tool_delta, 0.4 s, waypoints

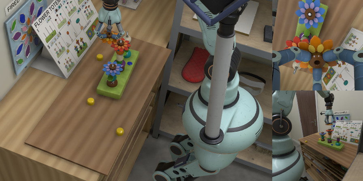R -28 1117 1300, -1 100 -1, -88 0 48, 25, tips 0 -21 132, 17 9 132, -18 10 132. Base. Camera 1378, 6 74 67, 100 -8 0

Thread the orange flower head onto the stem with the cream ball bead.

R384487511501499501486t500503498i494496496m506496496 B500500500
